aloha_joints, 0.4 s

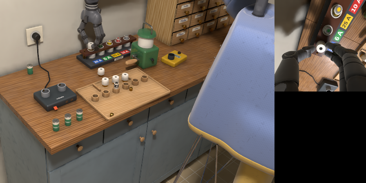R joints 118 17 -124 92 -63 26 -22, 831 -49 965, 0 1 -100, -100 -9 0, 30, tips 0 -27 177, 15 26 178, -15 26 178. Torso joints 628. Camera -201 1221 1817, 41 -71 -57, -83 -55 9
[2.060, 0.293, -2.171, 1.603, -1.102, 0.451, -0.386, 0.20, 0.000, -0.027, 0.177, 0.015, 0.026, 0.178, -0.015, 0.026, 0.178, 0.628]

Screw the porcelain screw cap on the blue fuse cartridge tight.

[2.136, 0.245, -2.299, 1.629, -0.956, 0.506, -1.164, 0.20, 0.000, -0.027, 0.177, 0.015, 0.026, 0.178, -0.015, 0.026, 0.178, 0.627]
